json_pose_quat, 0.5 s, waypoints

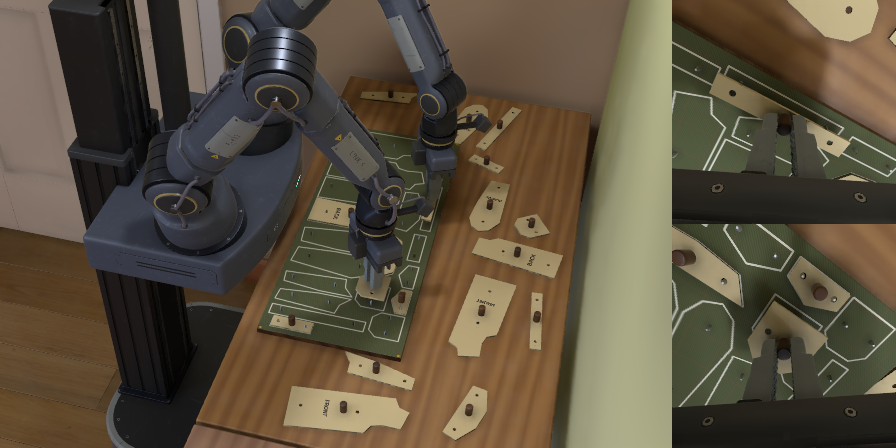R 376 -143 59, 0 1 -100, 64 -77 -1, 11. L 432 117 59, 0 0 -100, 42 -91 0, 11. Base. Camera 612 -1298 1294, -19 71 -68, 97 26 0
{"right": {"position": [0.376, -0.143, 0.059], "rotation": [0.004, -0.940, -0.342, 0.001], "gripper": 0.011}, "left": {"position": [0.432, 0.117, 0.059], "rotation": [0.001, -0.977, -0.215, 0.000], "gripper": 0.011}, "base": [0.000, 0.000, 0.000]}

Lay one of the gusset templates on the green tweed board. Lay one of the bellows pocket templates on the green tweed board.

{"right": {"position": [0.376, -0.143, 0.045], "rotation": [0.004, -0.938, -0.346, -0.003], "gripper": 0.000}, "left": {"position": [0.432, 0.117, 0.045], "gripper": 0.000}}
